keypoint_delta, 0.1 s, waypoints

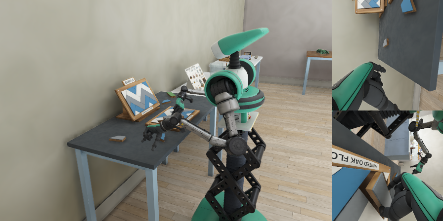R 40 715 1809, -63 75 -20, 30 0 -95, 28, tips 14 17 124, 15 75 125, 7 45 63, -10 43 56, -22 42 51. L -117 661 1256, -55 76 -34, 53 0 -85, 72, tips 15 12 123, 15 -105 124, 6 -43 74, -10 -40 66, -22 -39 60. Base. Camera 773, -1 35 94, 100 3 0

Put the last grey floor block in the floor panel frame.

R501505501505501485496500514t502519497i501481496m500500500r500500500l500500500 L500500500503500496498500504t500500500i500500501m500500500r500500500l500500500
